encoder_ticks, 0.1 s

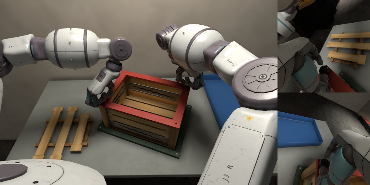R joints 153 17 -122 73 106 -110 153, 834 -155 188, -1 0 -100, -33 -94 0, 16, tips 24 32 133, 26 83 135, 8 54 93. L joints -31 142 73 103 131 -113 -138, 611 174 192, -1 0 -100, 92 -40 0, 17, tips 24 -32 133, 26 -84 135, 9 -54 93. Torso joints 278. Base. Camera 191 -175 764, 65 27 -71, 36 -93 -3
3784,2245,657,2883,3253,794,3794,16,24,32,133,26,83,135,8,54,93,1697,3663,2880,3222,3538,766,472,17,24,-32,133,26,-84,135,9,-54,93,278,0,0,2048

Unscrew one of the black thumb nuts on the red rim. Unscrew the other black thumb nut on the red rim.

3783,2246,657,2884,3252,795,3794,15,24,30,133,26,79,135,8,54,93,1696,3663,2879,3222,3537,768,473,12,24,-35,133,26,-80,136,9,-54,93,278,0,0,2048
